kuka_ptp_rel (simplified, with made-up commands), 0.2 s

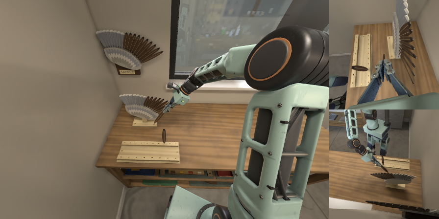R joints -12 31 17 97 30 52 -115, 443 359 243, -17 51 -84, 85 51 13, 2. Torso joints 424. Base. Head 24 45. Camera -6 168 737, 65 29 -71, 41 -91 0

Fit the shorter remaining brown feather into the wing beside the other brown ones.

PTP_REL {A1 7.81, A2 5.24, A3 1.99, A4 -2.62, A5 5.05, A6 3.89, A7 -12.45}
GRIP(0.0)
